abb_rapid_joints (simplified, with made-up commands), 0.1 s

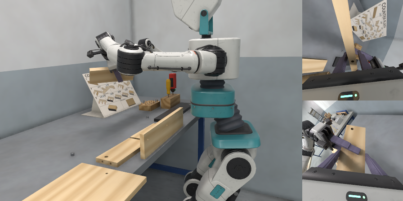R joints 71 48 -52 113 -85 60 -132, 489 -32 294, 30 79 -53, 35 -61 -71, 100. L joints 93 34 -78 90 -62 62 -104, 503 -25 276, 3 -74 -67, 37 -61 70, 42. Torso joints 313. Base. Camera 90 1186 420, 20 -96 -21, -98 -20 -3
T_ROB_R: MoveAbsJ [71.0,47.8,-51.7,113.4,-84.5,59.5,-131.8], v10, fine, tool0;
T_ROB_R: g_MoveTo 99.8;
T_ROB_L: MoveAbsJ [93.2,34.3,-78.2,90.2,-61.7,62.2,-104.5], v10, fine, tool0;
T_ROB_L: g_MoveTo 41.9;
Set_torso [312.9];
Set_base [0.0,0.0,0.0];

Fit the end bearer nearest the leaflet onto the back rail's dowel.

T_ROB_R: MoveAbsJ [70.9,48.0,-51.6,113.7,-84.6,59.2,-131.9], v20, fine, tool0;
T_ROB_R: g_MoveTo 89.6;
T_ROB_L: MoveAbsJ [92.6,33.5,-78.6,90.5,-62.7,60.9,-103.9], v150, fine, tool0;
